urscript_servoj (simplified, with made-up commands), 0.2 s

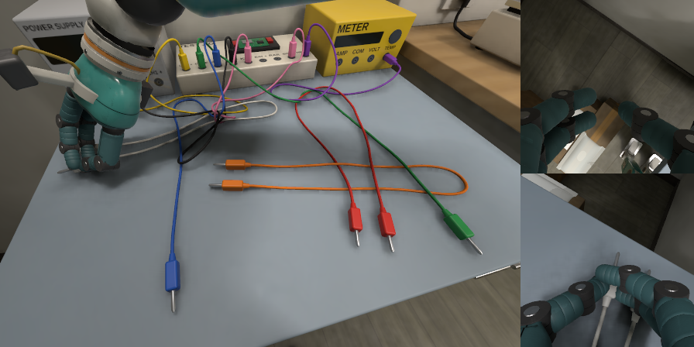R joints 70 18 -72 74 -88 48 -157, 423 168 20, -10 65 -75, 85 45 28, 0, tips 0 -7 143, 12 -2 142, -12 13 147. L joints 111 88 -104 108 -92 83 -18, 449 424 239, 13 31 -94, 53 -82 -20, 18, tips 0 18 146, 12 -18 147, -12 -17 147. Torso joints 485. Base. Head -15 52. Camera 180 -19 234, 59 -15 -79, -25 -97 0
right: servoj([1.2301, 0.3201, -1.2566, 1.2957, -1.5398, 0.8380, -2.7329])
right: rq_move(255)
right: set_thumb([0.000, -0.007, 0.143])
right: set_index([0.012, -0.002, 0.142])
right: set_middle([-0.012, 0.013, 0.147])
left: servoj([1.9434, 1.5378, -1.8140, 1.8841, -1.5970, 1.4482, -0.3226])
left: rq_move(218)
left: set_thumb([0.000, 0.018, 0.146])
left: set_index([0.012, -0.018, 0.147])
left: set_middle([-0.012, -0.017, 0.147])
set_torso([0.485])
set_base([0.000, 0.000, 0.0000])
set_head([-0.2542, 0.9131])

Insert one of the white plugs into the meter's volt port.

right: servoj([1.2444, 0.3318, -1.2519, 1.3191, -1.5394, 0.8467, -2.7102])
right: set_thumb([0.000, 0.014, 0.131])
right: set_index([0.012, -0.012, 0.135])
right: set_middle([-0.012, -0.014, 0.134])
left: servoj([1.9441, 1.5384, -1.8138, 1.8851, -1.5971, 1.4487, -0.3221])
set_base([0.000, 0.000, 0.0001])
set_head([-0.2514, 0.9124])
